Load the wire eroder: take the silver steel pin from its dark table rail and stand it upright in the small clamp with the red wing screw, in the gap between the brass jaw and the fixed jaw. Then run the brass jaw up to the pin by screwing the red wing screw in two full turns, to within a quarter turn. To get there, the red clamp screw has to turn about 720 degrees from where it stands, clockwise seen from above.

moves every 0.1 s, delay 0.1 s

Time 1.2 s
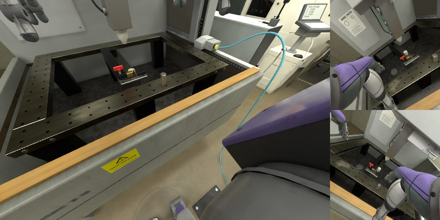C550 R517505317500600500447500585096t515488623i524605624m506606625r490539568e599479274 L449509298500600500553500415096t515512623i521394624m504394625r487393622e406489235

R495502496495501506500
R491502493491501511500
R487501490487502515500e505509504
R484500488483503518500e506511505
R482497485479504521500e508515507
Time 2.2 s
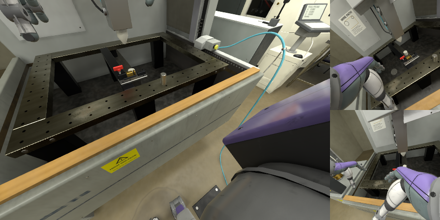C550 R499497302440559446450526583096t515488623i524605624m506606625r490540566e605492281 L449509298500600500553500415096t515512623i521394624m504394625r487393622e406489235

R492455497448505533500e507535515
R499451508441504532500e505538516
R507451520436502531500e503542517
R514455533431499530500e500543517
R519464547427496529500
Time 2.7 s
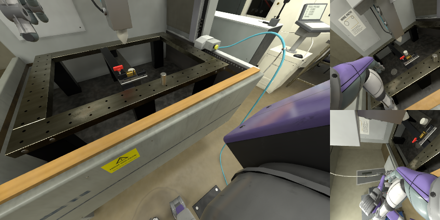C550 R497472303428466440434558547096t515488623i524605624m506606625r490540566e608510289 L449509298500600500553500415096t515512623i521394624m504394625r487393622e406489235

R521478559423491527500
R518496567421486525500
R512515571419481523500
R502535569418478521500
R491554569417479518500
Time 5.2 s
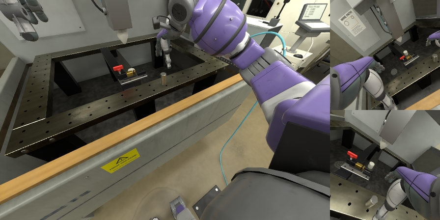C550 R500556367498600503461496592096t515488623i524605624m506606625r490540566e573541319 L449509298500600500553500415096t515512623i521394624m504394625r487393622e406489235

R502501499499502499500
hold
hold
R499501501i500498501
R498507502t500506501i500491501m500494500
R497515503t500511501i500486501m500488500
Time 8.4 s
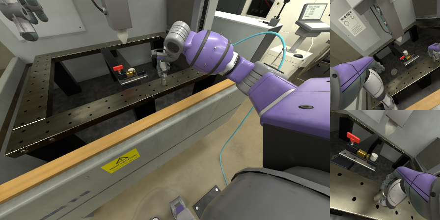C550 R499578368500600500465500594023t515526624i524563625m506565625r490540561e574549316 L449509298500600500553500415096t515512623i521394624m504394625r487393622e406489235

R500499500t501515496r500501497
R500496499
R499491500
R497483501500498500500t501516496r500501499
R493476503500497500500t502518495i498492498m499490497r500501499e491489506
R482472507500497500500t502520494i498491497m499489496r500501499
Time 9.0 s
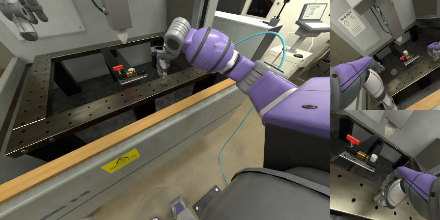C550 R498575368500600500465500593023t515526624i524563625m507565625r490541557e573548317 L449509298500600500553500415096t515512623i521394624m504394625r487393622e406489235

R471471513500496500500t502521494i498490497r500501499
R460477518500496500500
R455483521500496500500
R452491524501496500500
R454497525501496500500
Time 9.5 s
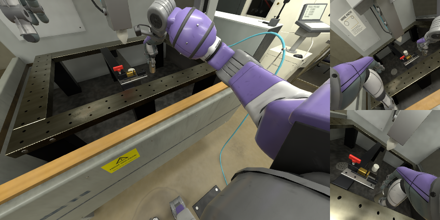C550 R482563376500600499458501591022t515527624i524562625m506565626r490543556e555544323 L449509298500600500553500415096t515512623i521394624m504394625r487393622e406489235

R459502525501496500500
R467505523501496501500
R477507519501496501500
R485507515
R493504509
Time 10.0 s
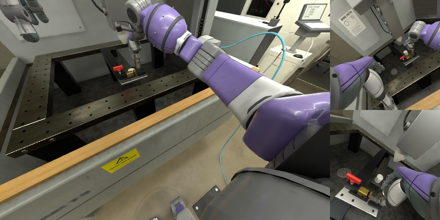C550 R463565388500600499451501587022t515527624i524562625m506565626r490543556e532539324 L449509298500600500553500415096t515512623i521394624m504394625r487393622e406489235

hold
R500499500501499500500
hold
hold
R501507499
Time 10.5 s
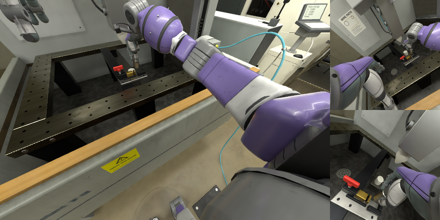C550 R461566390500600500450500587022t515527624i524562625m506565626r490543556e529538323 L449509298500600500553500415096t515512623i521394624m504394625r487393622e406489235

R502515499
R502517499
R501512499
R501509497
R502508497
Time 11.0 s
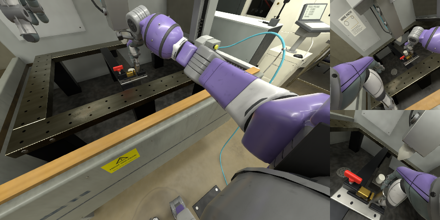C550 R462572389500600500450500587022t515527624i524562625m506565626r490543556e531542323 L449509298500600500553500415096t515512623i521394624m504394625r487393622e406489235

R502507498e507503500
R501506499e505501500
R500502499
R501501499500501500500
hold
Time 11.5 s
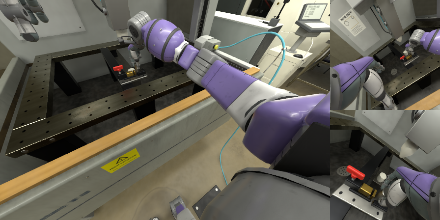C550 R462575389500600500450500587022t516527624i524562625m506565626r490543556e533543323 L449509298500600500553500415096t515512623i521394624m504394625r487393622e406489235

hold
Rt500515496i498492498m500492497
Rt500505499i499497499m500497499
R500500500t500499500i500501500m500501500
Rt500499500m500501500
Rt500498500i500502500m500502500
Rt500498500i500502500m500502500
Rt500495500i500507500m500505500r500499502
Rt500492500i500511500m500509500r500499505
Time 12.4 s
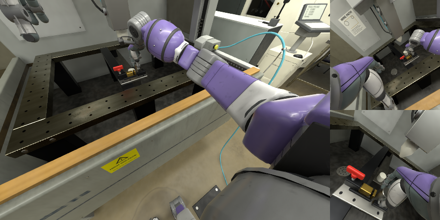C550 R462575389500600500451500587028t515524625i524566626m506568626r490543556e533544323 L449509298500600500553500415096t515512623i521394624m504394625r487393622e406489235

Rt500494500r500499505
Rr500499506
Rr500499505
R500499500r500499504
R500495500
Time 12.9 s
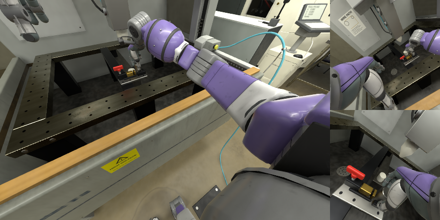C550 R462575389500600500451500587045t515517625i524576626m506577626r490541564e533544323 L449509298500600500553500415096t515512623i521394624m504394625r487393622e406489235

R500489500
R500482500
R499477499t500503500i500496500m501496500
R494475496500499500500t500509500i500490500m501490500
R487477491499498501500t500503500i500497500m500497500
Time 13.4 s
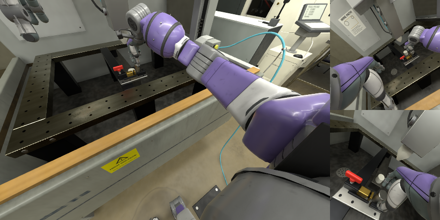C550 R462568388500600500451500587043t515517625i524576626m506576626r490540566e532540324 L449509298500600500553500415096t515512623i521394624m504394625r487393622e406489235

R477482485499497501500t500509498i499496499m500496498r500500499
R470488480499497501500t500502500i500496500m500496500r500500501
R466494478499497501500t500503500i500495500m500495500r500500501
R466500478499497501500t500502501m500496500
R473507482500497501500t500501500
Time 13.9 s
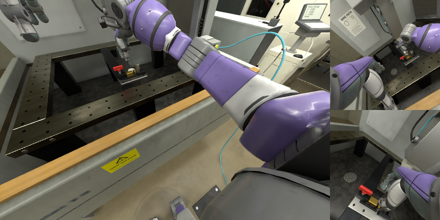C550 R450560381498600499447500585026t515525624i524566626m506567626r490540566e524536323 L449509298500600500553500415096t515512623i521394624m504394625r487393622e406489235

R481513487500498501500t500510497i499494498m500494498r500500498
R491517494t500502500i500499500m499500500r500500499
R497517498t500503500i500498500m500499500
R500514500t500497501i500501501m500500501r500500501
R500509500500500501500t500503500i500496500m500496500e504503501
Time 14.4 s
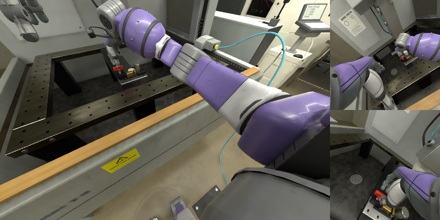C550 R442566375497600498445500583017t515531624i524563625m506563625r490540565e520540321 L449509298500600500553500415096t515512623i521394624m504394625r487393622e406489235

R500504500i500496500m500496500
Ri500495500m500495500
Rt500503500i500495500m500496500
Ri500495500m500501500
R501501500499502501500t500499501i500499500m500499500
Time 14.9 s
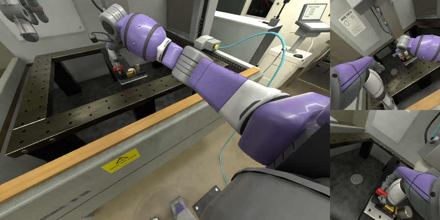C550 R442569375496600498445499583010t516533624i524558626m506558625r490540566e521541321 L449509298500600500553500415096t515512623i521394624m504394625r487393622e406489235

R502501500497511504500t500505498i499496498m500496498r500500499
R503501500495523509500t500507498i499495498r500500497
R503501500495537515500t500509497i499494498m500494498
R504502499496549520500t501508498i499494498m499493498r500500497
R504502497499555520500t503509498m499491497
